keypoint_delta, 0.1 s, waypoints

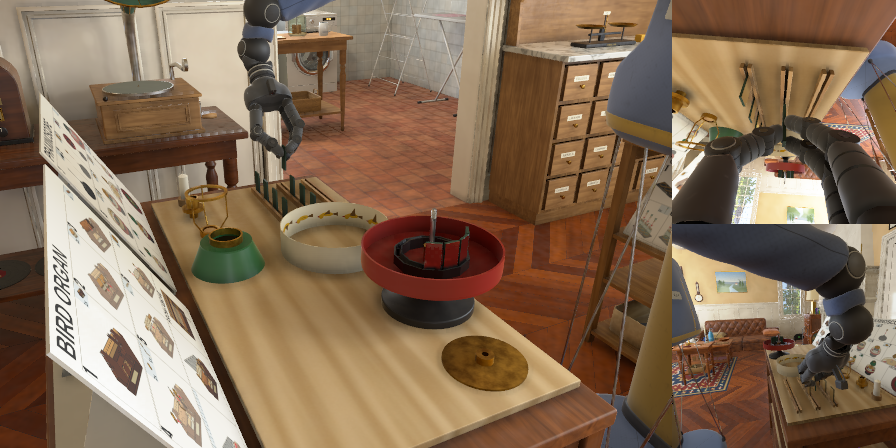R -121 379 1228, 28 73 -62, 90 1 43, 0, tips 0 -10 176, 15 9 178, -15 10 177. Camera 493, 0 42 91, 100 0 0

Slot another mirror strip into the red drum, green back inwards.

R551469426501500499501500498t500529484i500476487m500479490
